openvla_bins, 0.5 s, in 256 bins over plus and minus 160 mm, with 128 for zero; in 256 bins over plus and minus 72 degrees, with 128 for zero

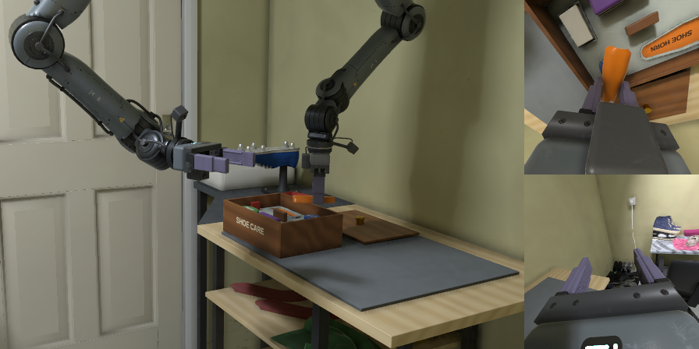R -50 -24 1272, 82 13 -55, -57 15 -81, 76. L 147 60 1731, -2 98 19, 4 -19 98, 35. Base. Camera 528, 2 -98 -20

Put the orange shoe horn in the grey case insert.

128 128 128 128 128 128 206 96 127 170 127 185 139 88 128 128 128
